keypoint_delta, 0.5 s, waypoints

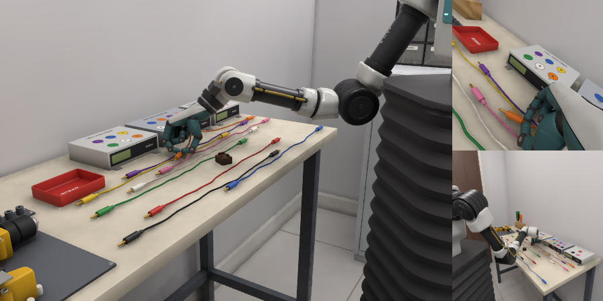R -123 382 1055, -12 95 -28, -99 -8 14, 0, tips 18 34 107, 20 50 108, 6 45 63, -10 42 56, -22 42 51. Base. Camera 390, 0 33 94, 100 1 0

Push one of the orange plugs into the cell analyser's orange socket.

R504516519503482456504485459t500507495i502491493m500500500r500500500l500500500 B500500500
